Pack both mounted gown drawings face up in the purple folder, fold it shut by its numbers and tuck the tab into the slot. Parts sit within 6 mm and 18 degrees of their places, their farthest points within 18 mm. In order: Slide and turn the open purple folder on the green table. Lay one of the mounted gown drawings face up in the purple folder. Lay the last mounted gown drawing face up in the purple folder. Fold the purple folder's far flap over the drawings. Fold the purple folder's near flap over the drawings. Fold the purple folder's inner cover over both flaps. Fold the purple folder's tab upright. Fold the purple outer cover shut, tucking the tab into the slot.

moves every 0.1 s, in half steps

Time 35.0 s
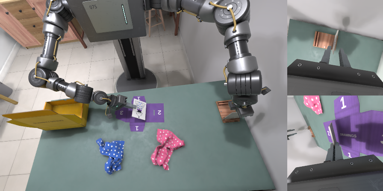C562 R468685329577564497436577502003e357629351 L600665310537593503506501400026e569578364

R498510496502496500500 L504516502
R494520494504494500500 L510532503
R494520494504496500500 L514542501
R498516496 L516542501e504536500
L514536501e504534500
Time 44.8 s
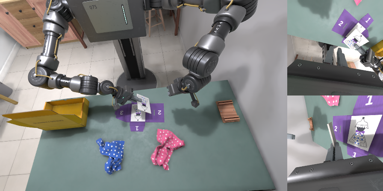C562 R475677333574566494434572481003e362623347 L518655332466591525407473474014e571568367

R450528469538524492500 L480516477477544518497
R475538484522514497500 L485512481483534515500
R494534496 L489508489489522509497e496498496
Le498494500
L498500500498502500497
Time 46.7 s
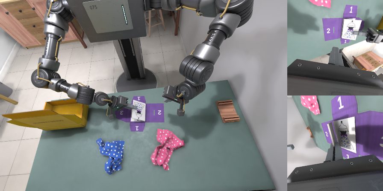C562 R469689329576565497435576502003e358631352 L511660325460590520415456529000e567570364

R500512500 L464524466469552520500
L460526467469554520500e483532479
R492506503 L458526465467554520500e476530477
R484512501 L453528461465554520500
R480516501 L449528457465554518500
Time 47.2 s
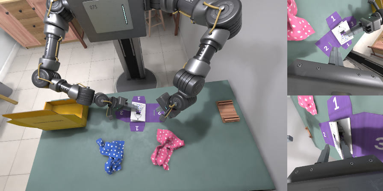C562 R467692329576565497435576502036e357632353 L500667315453587516451459577000e560576358

R480516501 L443532454463552518500
R482518501 L435536448461550519500
R484518501 L430542444461548519500
R484512501 L426550439463542516500
R484504499 L426560439465534512500
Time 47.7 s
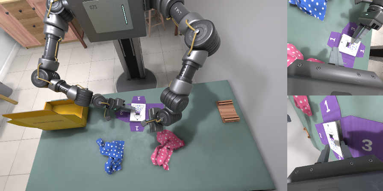C562 R462696329576565497435576502036e354634355 L481679300445583509496486599000e544587349

R486498499 L434570446470522508500
R488496501500500500497 L451576459478510505500
R482488503 L474570476488502503500
R474478502500500500497 L491558491
R468464504498496500497 L498544500
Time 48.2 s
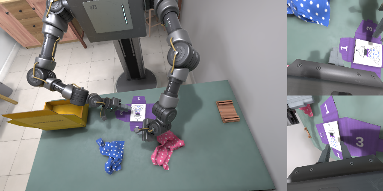C562 R456693329576565497435576502030e349633356 L472697292442582503504499600000e529604346

R472456508492490503500 L500534506
R499462518478474505497 L502522504
R528478530464460508500e526462472 L502516504
R551496539457452511497e550470467 L502508500
R559508544455450511500 L500504500
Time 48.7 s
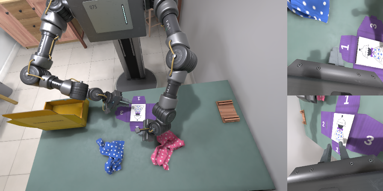C562 R461687336572569501436567461024e351624351 L472701293442582503504500600000e528608346

R559514550455450511497
R554512555454450509500
R542506557456452509497
R532502556456452509500
R527500552455452511497
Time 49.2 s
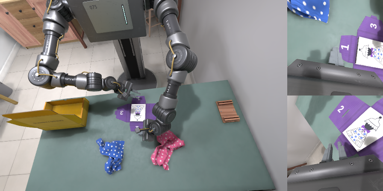C562 R473688351565576502462534414015e367621346 L472701293442582503504500600000e528608346

R525502546455452511500
R525510542457452511497
R520522537463456510500
R514536523474470508497
R505544510486486505500
